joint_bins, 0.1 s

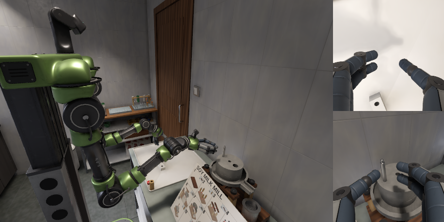R joints -8 -1 116 10 -34 87, 663 -209 319, 88 -45 -17, -45 -89 2, 27, tips 0 -23 145, 12 22 146, -12 21 146. L joints 6 -9 115 15 -54 145, 527 261 105, 28 14 -95, 90 -37 21, 36, tips 0 27 146, 12 -26 147, -12 -26 147. Torso joints 679. Base. Camera 155 -781 805, 35 86 -36, 92 -38 -1

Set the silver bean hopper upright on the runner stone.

131 125 133 133 126 124 55 128 128 128 128 128 128 128 128 128 118 137 120 122 124 138 74 128 128 128 128 128 128 128 128 128 128 128 128 128
